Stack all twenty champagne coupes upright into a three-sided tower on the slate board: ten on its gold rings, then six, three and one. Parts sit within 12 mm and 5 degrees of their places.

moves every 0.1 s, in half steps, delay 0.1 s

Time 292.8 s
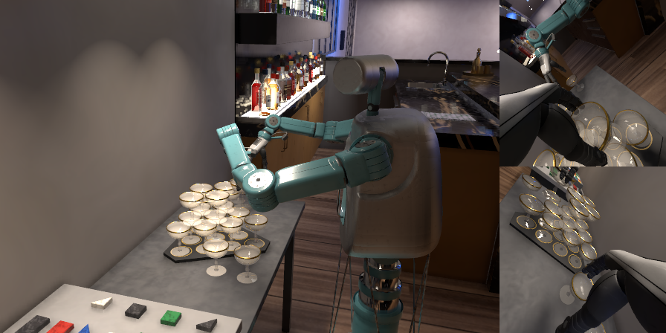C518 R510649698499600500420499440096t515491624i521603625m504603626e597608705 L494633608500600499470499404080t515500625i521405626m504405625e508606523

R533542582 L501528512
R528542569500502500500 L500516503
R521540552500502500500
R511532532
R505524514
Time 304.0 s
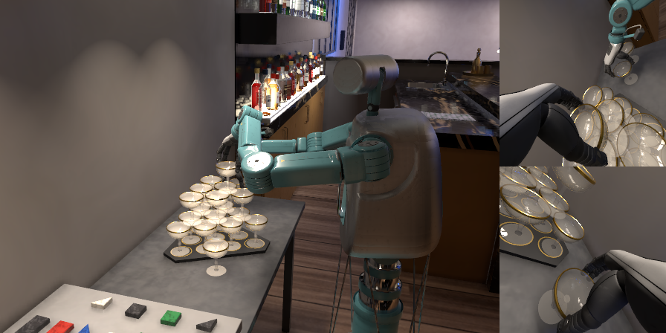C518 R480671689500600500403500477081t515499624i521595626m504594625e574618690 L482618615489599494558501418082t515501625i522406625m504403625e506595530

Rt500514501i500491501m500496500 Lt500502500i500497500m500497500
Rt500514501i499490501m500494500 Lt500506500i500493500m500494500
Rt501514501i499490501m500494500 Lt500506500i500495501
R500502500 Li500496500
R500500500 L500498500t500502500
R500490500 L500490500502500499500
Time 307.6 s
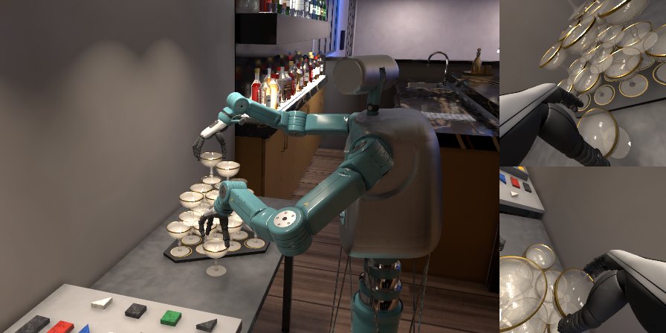C518 R464615631500600500402500478080t515499624i521594626m504593625e548591669 L472666565500600500568500427096t515509624i521398626m504397625e524618483

R502514499 L500532500t500494501i500506500m500508500
R499510498t500511501i500493501m500496500 L500524500t500494500i500509500m500505500
R500506500t500504500i500498500m500499500 L500514500t500495500i500504499m500505500
R500504500t500499500i500501500m500501500 L500508500t501500500i500497499m501500500
Rt500499500i500501500m500501500 Lt500495501i500500501m500502500
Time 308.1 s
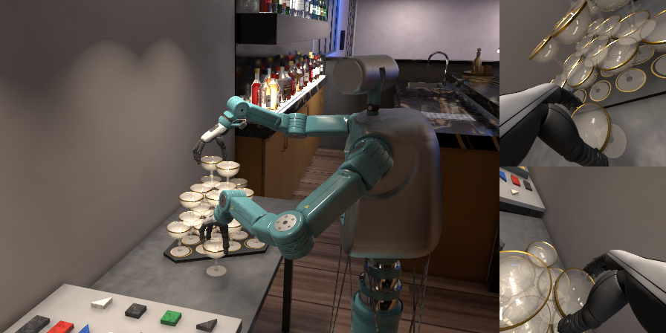C518 R464617631500600500402500478082t515498624i521595625m504594625e548593669 L472671565500600500568500427084t515503624i521404625m504404625e525620484

Rt500498500i500502500m500502500 Lt500490502i500504502m500503500
Rt500498500i500502500m500503500 Lt500485501i500510501m500506500
Rt500495500i500505500m500507500 Lm500506500
Rt500495500i500505500m500507500 Lm500506500
hold
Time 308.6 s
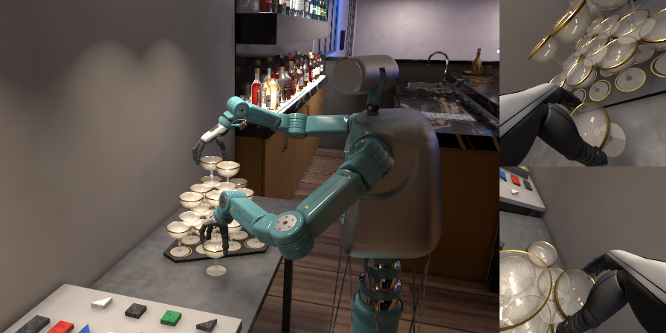C518 R464618631500600500402500478094t515492624i521602625m504601625e548593669 L472672565500600500568500427080t515500625i521405626m504405625e525620484

hold
R500488500 L500488500
R500474500 L500474500
R501460502 L500452500
R502454506 L500434500
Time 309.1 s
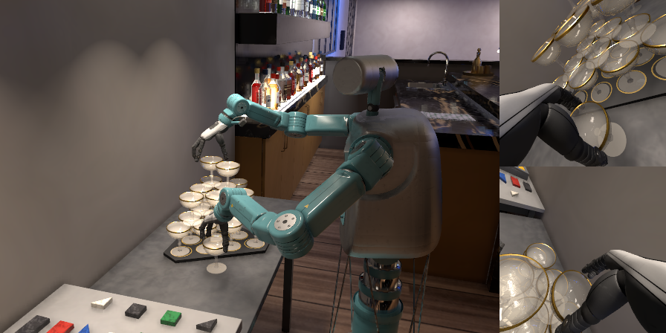C518 R464613631500600500402500478096t515491624i521603625m504603625e548590669 L472666565500600500568500427080t515500625i521405626m504405625e524619483

R505462521 L497414502
R510480537 L498402507
R517500560500502500500 L497394510
R521516576500506500500 L496390515
R525530588500508500500 L494390519e467454526
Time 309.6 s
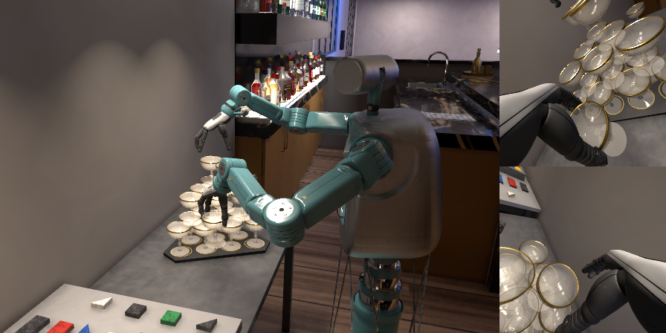C518 R468609643500600500402500480096t515491624i521603625m504603625e552590676 L471640566500600500568500427080t515500625i521405626m504405625e518610485

R527540594500512500500 L492394526e465452533
R527548597499514498500e549526556 L487398537
R527554597499514498500e549524551 L484404546
R525554595500514500500 L479414560
R527554594500514500500 L476430572
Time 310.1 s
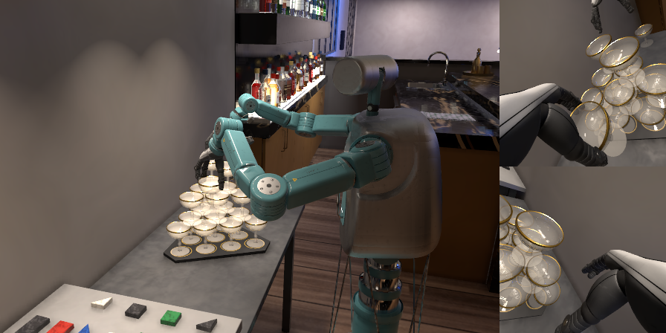C518 R475622669500600500400500492096t515491624i521603625m504603625e564597690 L468614577500600500568500427080t515500625i521405626m504405625e509597499

R526556593502514499500 L473452585
R526558593502514499500 L469468592
R525558591500514500500 L469482592
R525560591500516500500 L471492588
R525562591500516500500 L476506572
